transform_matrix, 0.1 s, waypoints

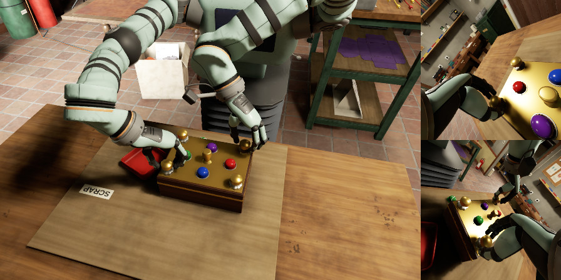R 607 -77 116, 0 0 -100, -38 93 0, 27, tips 12 20 104, 20 59 106, 6 59 105. L 507 73 115, 0 0 -100, -37 -93 0, 28, tips 13 -19 105, 19 -59 105, 5 -60 106. Base. Camera 947 119 558, -68 -20 -70, -26 97 -2
right matrix: -0.926 -0.378 -0.002 0.607 -0.378 0.926 0.000 -0.077 0.002 0.001 -1.000 0.116; gripper: 0.027; thumb: 0.012 0.020 0.104; index: 0.020 0.059 0.106; middle: 0.006 0.059 0.105
left matrix: 0.930 -0.369 0.000 0.507 -0.369 -0.930 0.001 0.073 -0.001 -0.001 -1.000 0.115; gripper: 0.028; thumb: 0.013 -0.019 0.105; index: 0.019 -0.059 0.105; middle: 0.005 -0.060 0.106
base: 0.000 0.000 0.000

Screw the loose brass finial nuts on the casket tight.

right matrix: -0.929 -0.371 -0.002 0.607 -0.371 0.929 -0.001 -0.077 0.002 -0.001 -1.000 0.115; gripper: 0.018; thumb: 0.012 0.024 0.104; index: 0.020 0.054 0.105; middle: 0.006 0.054 0.105
left matrix: 0.926 -0.378 -0.004 0.507 -0.378 -0.926 0.003 0.073 -0.004 -0.001 -1.000 0.115; gripper: 0.016; thumb: 0.013 -0.024 0.105; index: 0.020 -0.054 0.105; middle: 0.006 -0.054 0.106
